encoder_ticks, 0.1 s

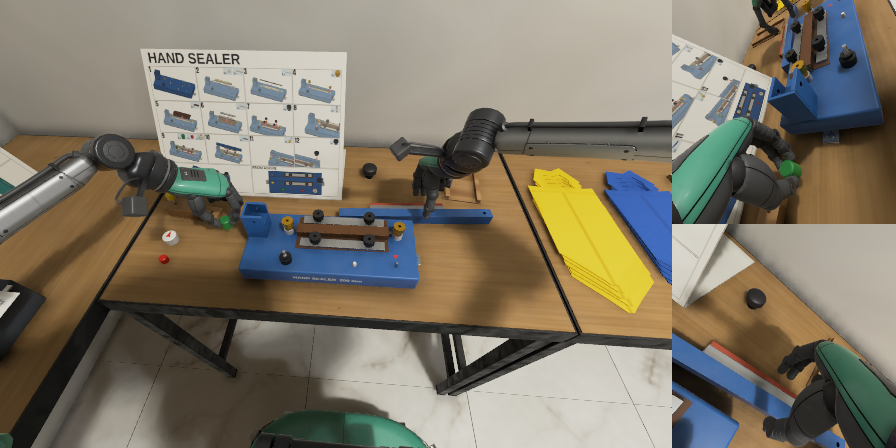R joints 105 40 -116 96 64 -52 66, 573 -141 50, -14 -1 -99, 99 5 -14, 55, tips 15 12 124, 24 82 125, 7 82 125, -10 40 66, -22 40 59. L joints 37 62 -34 98 89 -62 -43, 501 271 41, 0 0 -100, -50 86 0, 13, tips 15 -32 124, 24 -61 125, 6 -59 125, -9 -40 58, -21 -40 52. Torso joints 214. Base. Head 4 43. Camera 151 7 495, 61 6 -79, 8 -100 -1
3247,2507,726,3144,2773,1456,2802,55,15,12,124,24,82,125,7,82,125,-10,40,66,-22,40,59,2467,2751,1664,3166,3063,1345,1558,13,15,-32,124,24,-61,125,6,-59,125,-9,-40,58,-21,-40,52,214,0,0,2048,2098,2534

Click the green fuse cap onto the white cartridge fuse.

3247,2508,726,3144,2773,1456,2802,56,15,12,124,24,82,125,7,83,125,-10,40,66,-21,40,59,2471,2753,1666,3170,3065,1340,1562,0,17,-50,118,22,-52,122,6,-50,121,-10,-41,57,-21,-41,52,214,0,0,2048,2098,2534
